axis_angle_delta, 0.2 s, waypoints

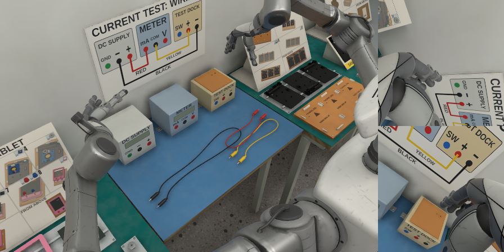R 625 -185 323, 0 0 -100, 100 0 0, 104, tips 9 -10 133, 25 112 135, 7 113 135, -11 113 131. L 651 324 403, 50 -85 13, -75 -36 55, 104, tips 9 10 133, 25 -112 135, 6 -113 135, -11 -113 131. Base. Camera -11 566 951, 55 -44 -71, -64 -77 -3

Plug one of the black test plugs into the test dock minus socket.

right position: 0.0 0.0 0.0; rotation: -0.07 -0.99 -0.07 0.1
left position: -2.9 4.2 -7.1; rotation: 0.97 -0.10 -0.21 31.2; thumb: 0.0 0.0 0.0; middle: 0.0 0.0 0.0; ring: 0.0 0.0 0.0
base: 0.0 0.0 0.0
